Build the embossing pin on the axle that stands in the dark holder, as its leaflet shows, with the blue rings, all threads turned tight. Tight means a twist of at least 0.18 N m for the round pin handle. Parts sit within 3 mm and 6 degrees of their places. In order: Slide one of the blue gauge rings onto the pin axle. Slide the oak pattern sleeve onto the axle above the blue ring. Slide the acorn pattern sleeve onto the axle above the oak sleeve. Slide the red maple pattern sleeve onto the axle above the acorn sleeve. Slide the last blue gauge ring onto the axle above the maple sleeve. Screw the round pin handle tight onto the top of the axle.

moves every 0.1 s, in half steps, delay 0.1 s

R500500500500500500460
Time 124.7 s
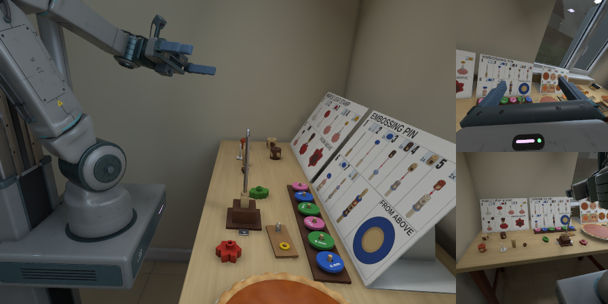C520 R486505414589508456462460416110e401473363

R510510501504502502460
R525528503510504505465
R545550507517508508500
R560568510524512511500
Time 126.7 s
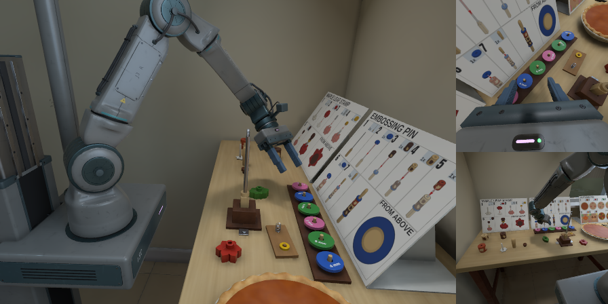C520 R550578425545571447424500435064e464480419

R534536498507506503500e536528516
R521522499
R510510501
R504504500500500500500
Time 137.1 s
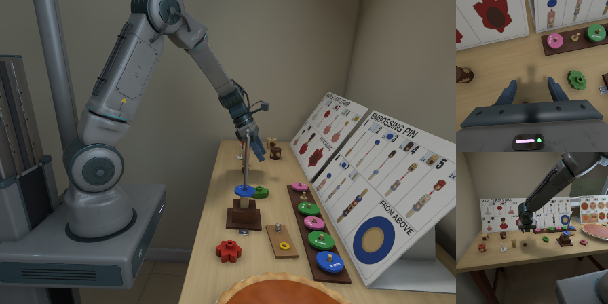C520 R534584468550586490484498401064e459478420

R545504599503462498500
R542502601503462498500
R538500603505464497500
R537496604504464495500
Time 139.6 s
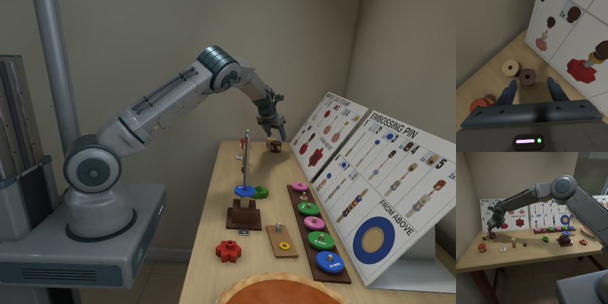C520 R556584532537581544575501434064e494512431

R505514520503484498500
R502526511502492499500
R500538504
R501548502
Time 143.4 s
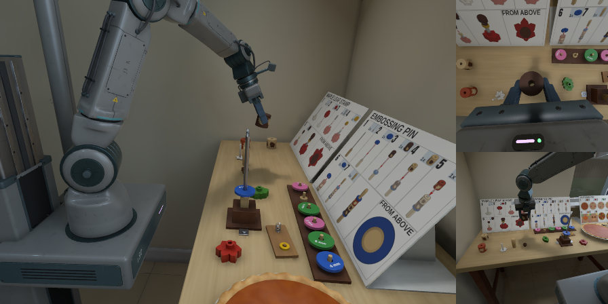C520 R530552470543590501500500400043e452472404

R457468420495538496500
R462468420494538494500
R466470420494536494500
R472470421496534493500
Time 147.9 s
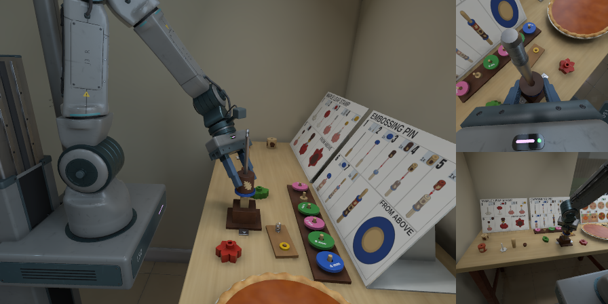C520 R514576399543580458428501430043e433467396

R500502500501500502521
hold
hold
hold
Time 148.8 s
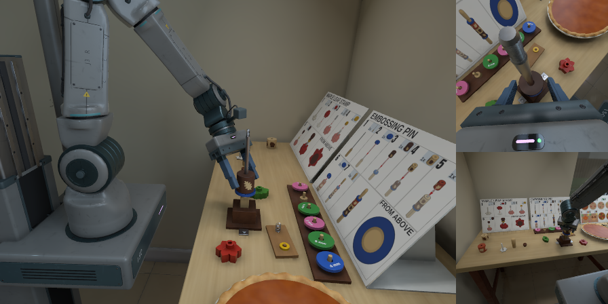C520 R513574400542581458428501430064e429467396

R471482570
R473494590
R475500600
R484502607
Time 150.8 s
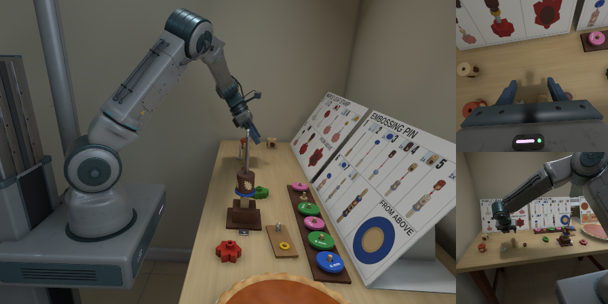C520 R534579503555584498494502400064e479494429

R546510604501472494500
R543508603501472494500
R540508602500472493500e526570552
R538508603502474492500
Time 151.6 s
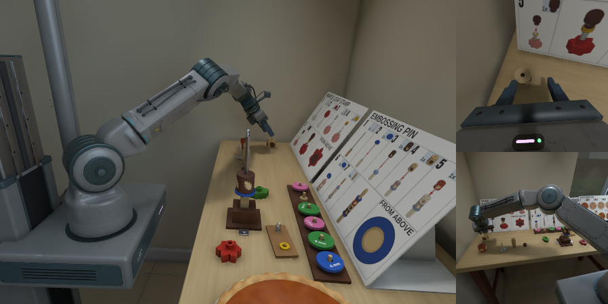C520 R550583544558579519530501405064e486522452

R508500521502494496500
R505498511502496499500
R503498505
hold
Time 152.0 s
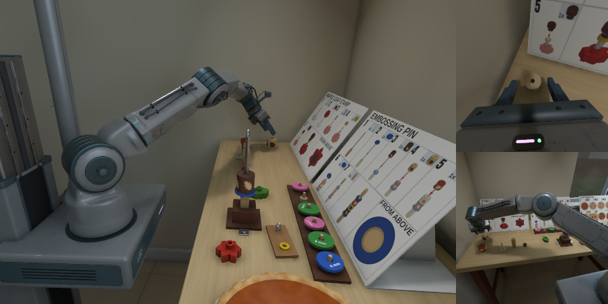C520 R551583548558578522534501406064e486525454

hold
hold
hold
R510510501
R518522503
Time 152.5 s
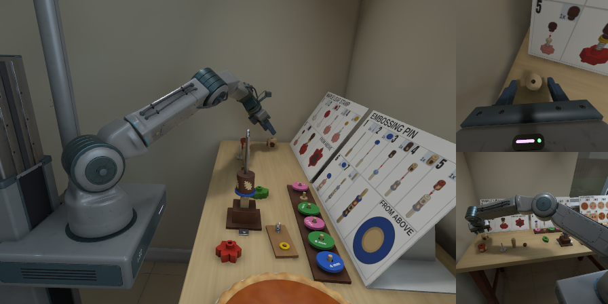C520 R552583548558578523534502406064e486526454

R518536503
R511540503
R506542501
R503542501
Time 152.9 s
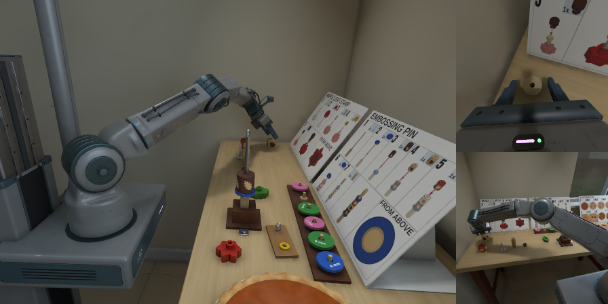C520 R555589549558578522534502406064e487530455

R500538500
R499530498
R499516498
R500504500
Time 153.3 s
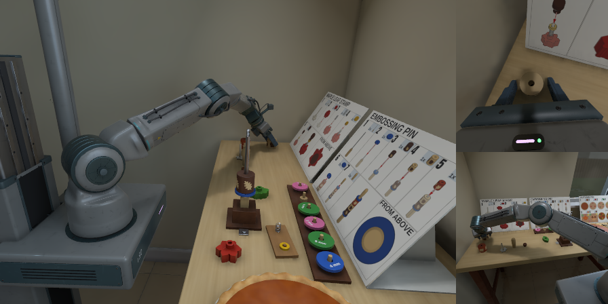C520 R555598549558578522534502406064e487533456

hold
hold
R499498498500500500469
hold
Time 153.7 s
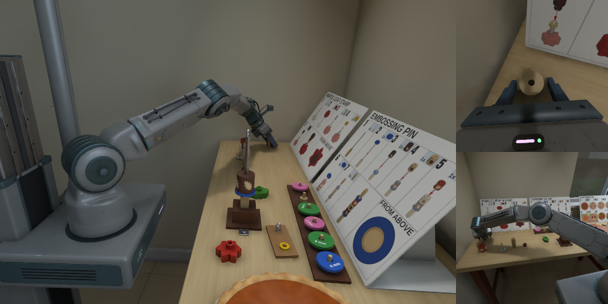C520 R555598549558578522534502406064e487534457

hold
hold
R500500500
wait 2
R500478500
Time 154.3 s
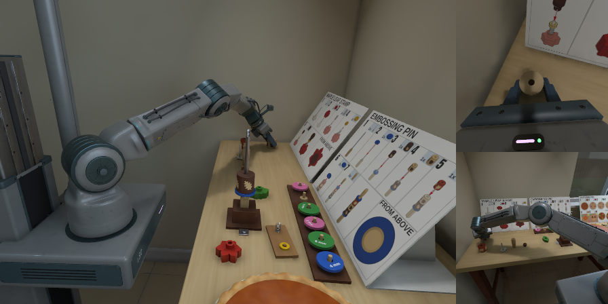C520 R555598549558578522534502406044e487533456

R499454498
R495432484500504500500
R491430466501506502500e505444466
R482436438499512503500
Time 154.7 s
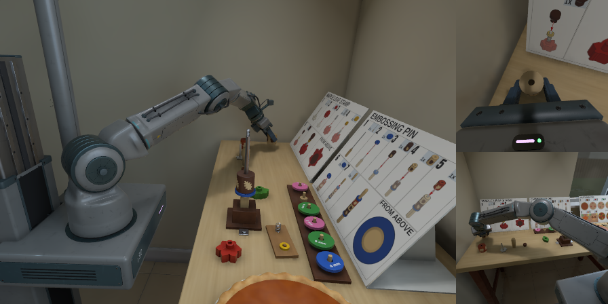C520 R555590548559578522533502406044e487529455

R475448414499518506500
R470456403499520506500
R468458400500520504500
R469460397499522503500
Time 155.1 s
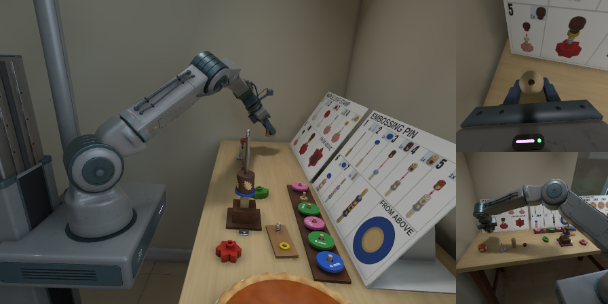C520 R549577530559580515521502402044e485506439

R467460398498522504500e476430435
R470460399498522504500
R470460399498524504500
R467460398499526503500
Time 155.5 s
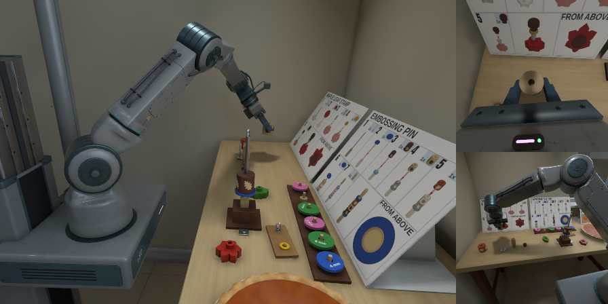C520 R543569508559581505506502400044e479492425

R467462398499528503500
R469462397499528503500
R469462397498528501500
R469462397498526501500
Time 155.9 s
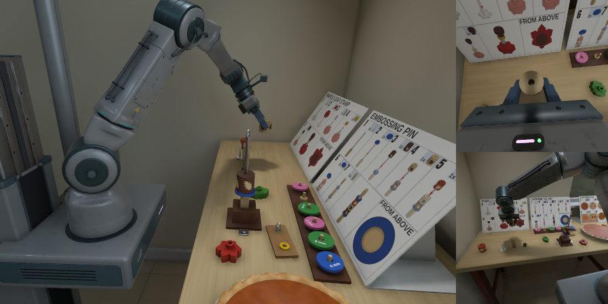C520 R536561487557582494486502401044e467480414

R466462396498528501500
R466462396498528501500
R467462398499528498500
R469462397498526497500
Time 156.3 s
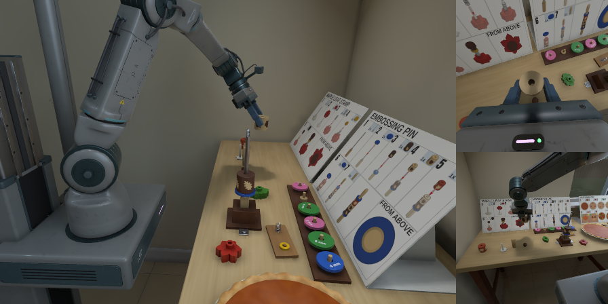C520 R529553465555581482468501405044e452472405

R469460397498524497500
R467460398497520499500
R466460401497516499500
R468458400499514498500
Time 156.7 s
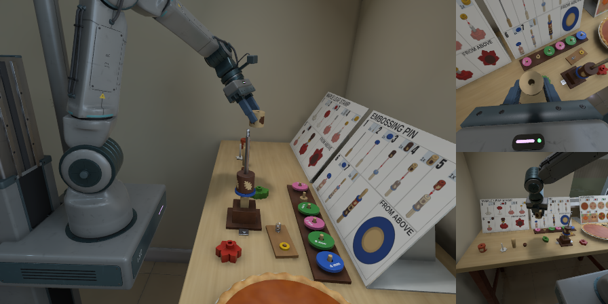C520 R523546447554580473454501411044e438468400

R469458401499512498500
R467460402499512498500
R470462406499512498500
R475466422499510498500
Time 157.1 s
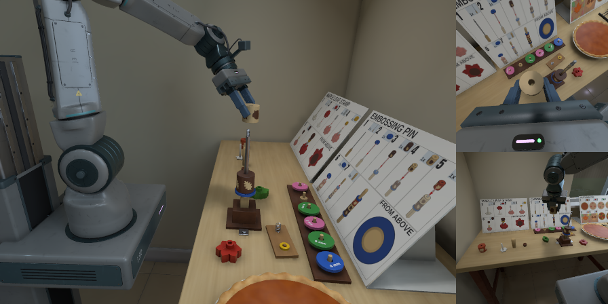C520 R516536423552579467446501416044e412467396

R480474442499506498500
R489484464497504499500e467504504
R493492478
R498496489
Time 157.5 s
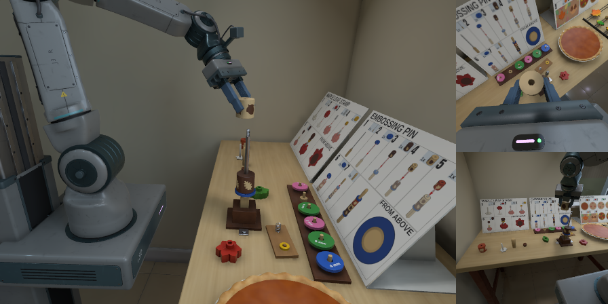C520 R512531412551578465442501418044e404468396

R499498494500502500500
hold
hold
hold
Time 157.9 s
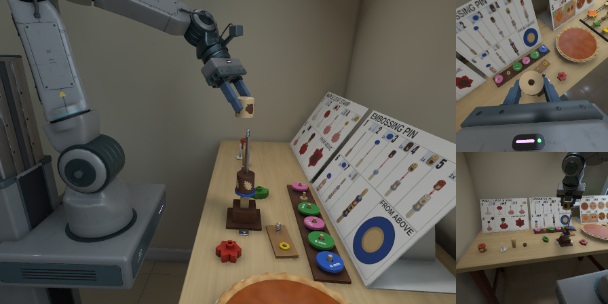C520 R512531411551578464441501419044e403468396

R503502482
R506502461
R508504448
R508506448
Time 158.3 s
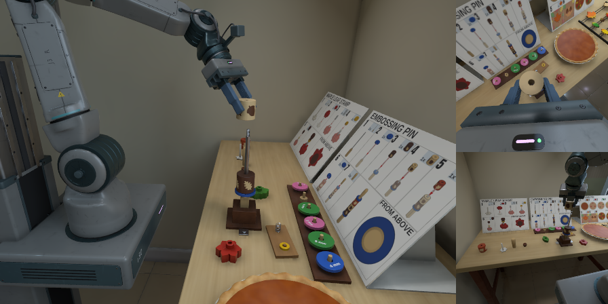C520 R513531406551578464441501419044e403469396

R506512464
R503514479
R502518492
R499520498
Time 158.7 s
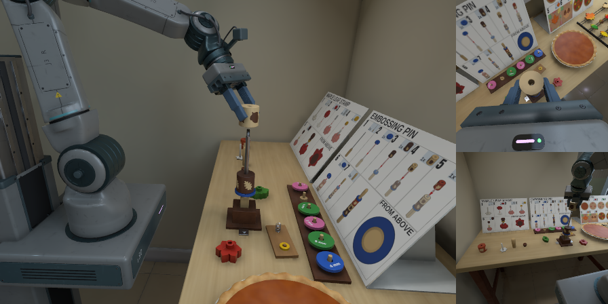C520 R514535399551578464441501419044e402469396

R499520503
R501518502
R500518500
R499522498
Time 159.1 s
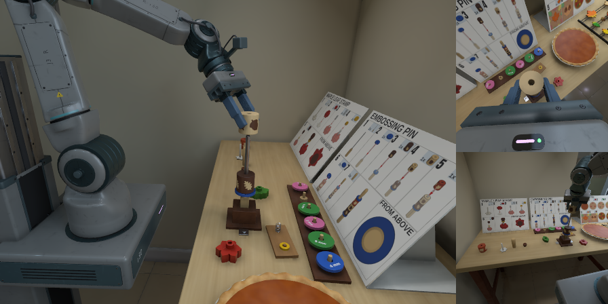C520 R514538399551578464441501419044e403469396

R500534500
R500548500
R500566500
R500578500
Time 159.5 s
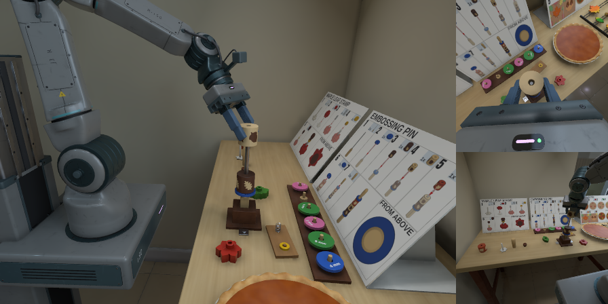C520 R514547399551578464441501419044e405468396

R500578500
R500568500
R498548501
R500528500
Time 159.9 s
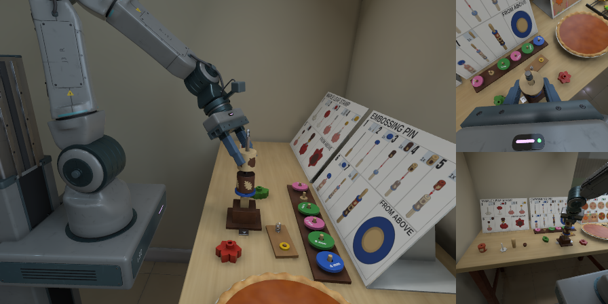C520 R514563399551578464441501419044e416467397

R500512500
hold
hold
R500502500500498500520
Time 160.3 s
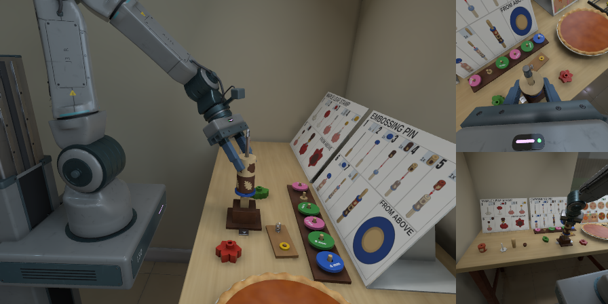C520 R514564399551578464441501419044e417467397

hold
hold
hold
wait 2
R487484510
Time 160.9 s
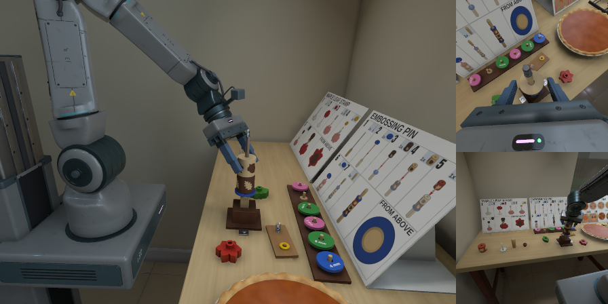C520 R514565399551578464442501419064e417467397

R474470523501498502500
R461476548500490504500
R457492567501482509500
R454506585500474512500
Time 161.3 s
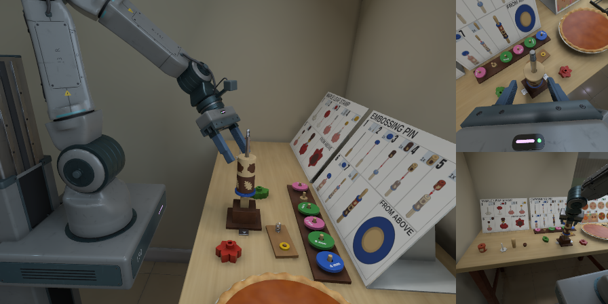C520 R507561408551580468447499415064e408468396

R453514598501468513500
R459518604501466513500
R466518608503466512500
R477518611503464512500
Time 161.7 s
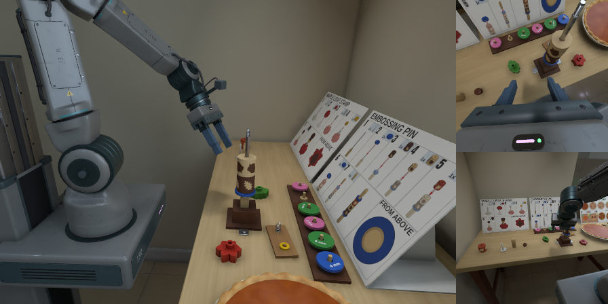C520 R499563427551584479466496406064e408468395

R484516611502462511500
R496516611504462510500
R506516612503462508500
R518516612503464508500
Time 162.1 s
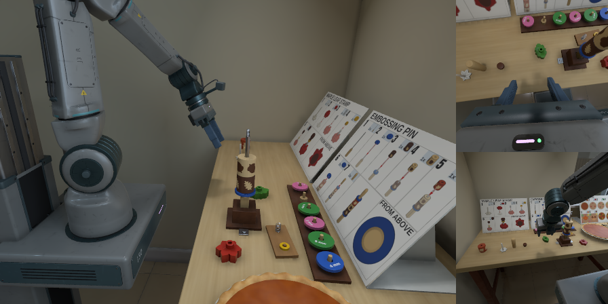C520 R496567453548588495497496400064e424466398

R524514610504464507500
R532512608505464504500
R540512605504464502500e601522529
R546514604504464502500
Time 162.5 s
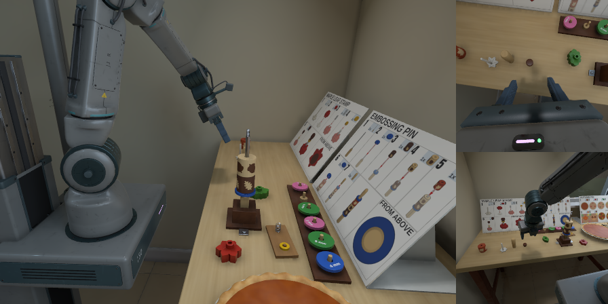C520 R502570476544589509523498403064e444469404

R547514602504464500500
R542514606506464499500
R540516605506466499500
R537518604505466497500
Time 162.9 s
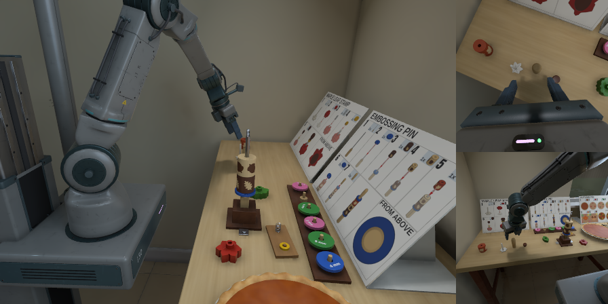C520 R511573498540589522547501412064e463478412

R533520606506464494500
R532522608506464494500
R529522607507464496500
R524524607507464493500
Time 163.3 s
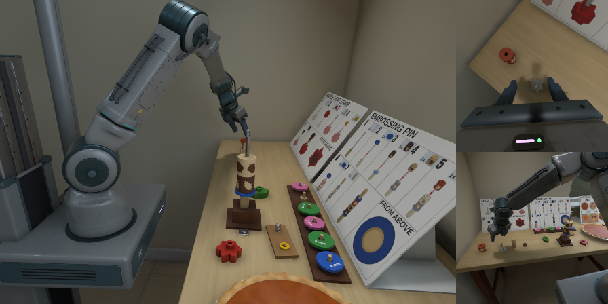C520 R517577521535587535568502427064e478490422

R521524602509466492500
R515522585507472493500
R511516564506480494500
R507508541504486495500
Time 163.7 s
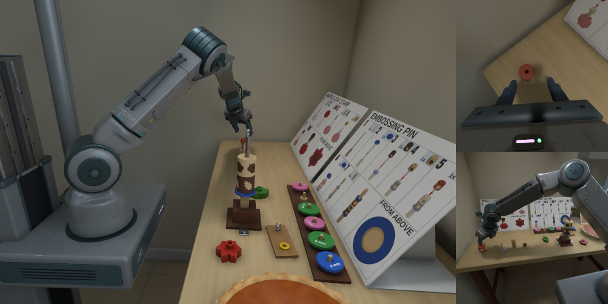C520 R520582539530584546581502442064e486502432

R503504524502492496500
R502502511
R500500504502498499500
hold
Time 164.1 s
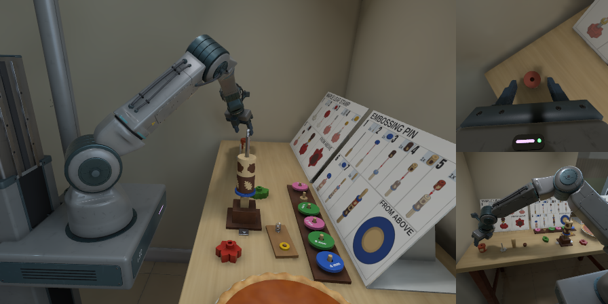C520 R521583543530583548584501445064e487504433

R502500499
hold
hold
R505510508
R511522517
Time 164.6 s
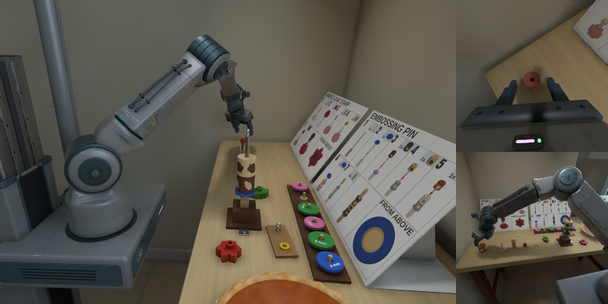C520 R521583543530582548584501445064e487505434

R512536519
R510540513
R504542507
R501540502
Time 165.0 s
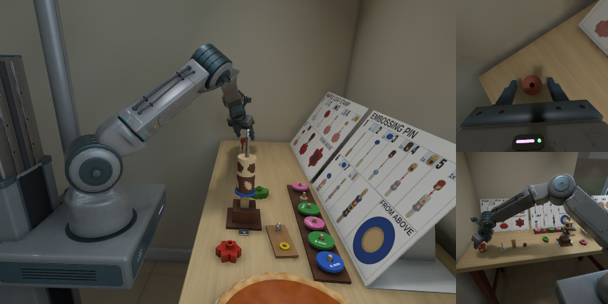C520 R523592546530583548584501445064e489510438

R499536498
R499528498
R500516500
R500506500
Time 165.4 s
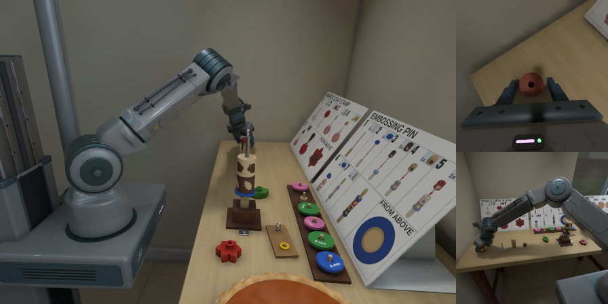C520 R523598546530582548584501445064e489512440

hold
hold
R500500500500500500469
hold
hold
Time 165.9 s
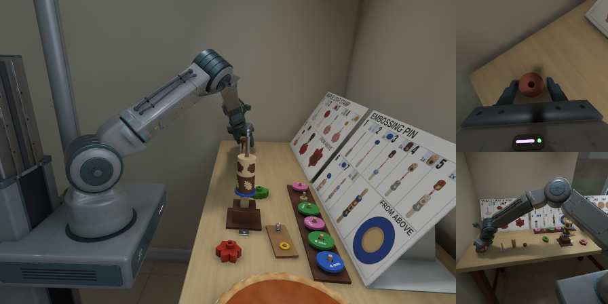C520 R523598546530582548584501445047e489512440

hold
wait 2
R499476498
R500452496
R498432482498504501500
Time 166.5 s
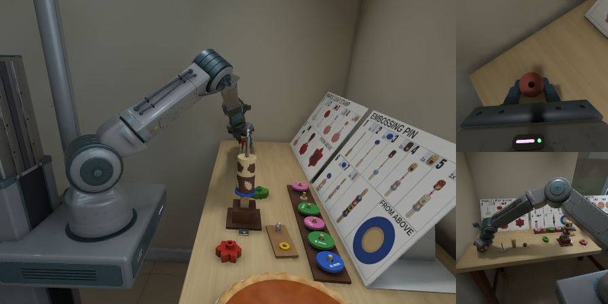C520 R523595546530582548584501445043e489510438

R497428462498510504500
R493434432498518504500
R491446406496526505500
R489456396494528506500
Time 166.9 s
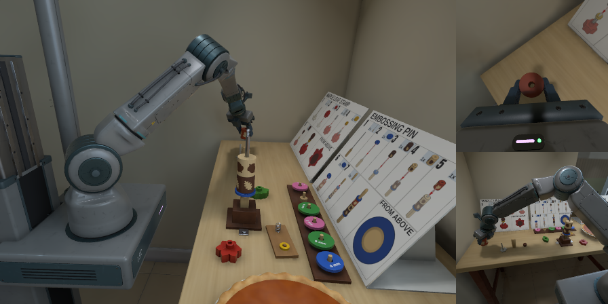C520 R522582538532583545580502440043e485501432

R490458393494528506500
R489456391496530505500
R489456391496530505500
R489458391495530503500
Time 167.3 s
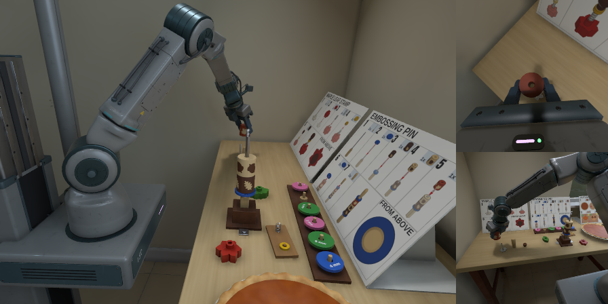C520 R520572513538586534563503423043e472483415

R492458392497528502500
R489458391497526502500
R489458391497524502500
R489458391498524501500
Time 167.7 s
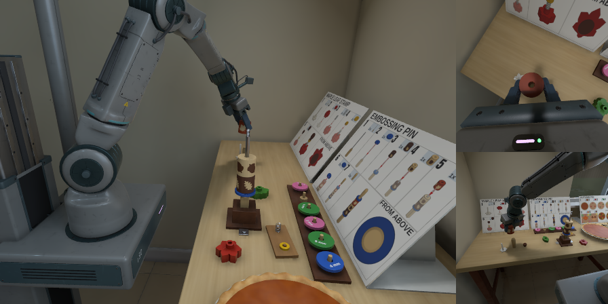C520 R518563491542587524547502412043e456473403

R489458391498524501500
R489458391497522499500
R488458394497522499500
R487458392497522499500
